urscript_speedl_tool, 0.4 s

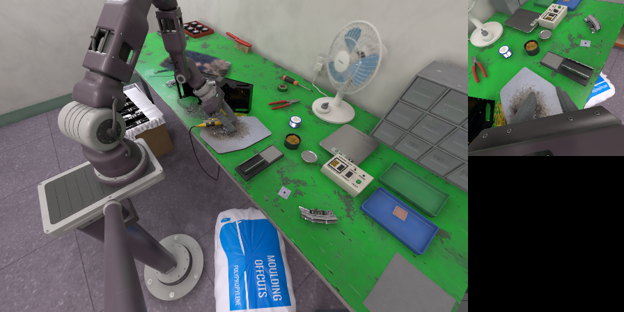R -5 507 577, 57 82 -7, -14 1 -99, 49. Camera 631, 0 78 63, 100 0 0

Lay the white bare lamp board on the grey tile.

speedl(in_tool([0.127, 0.163, 0.104, -0.33, -0.01, 0.47]), a=5)
rq_move(130)
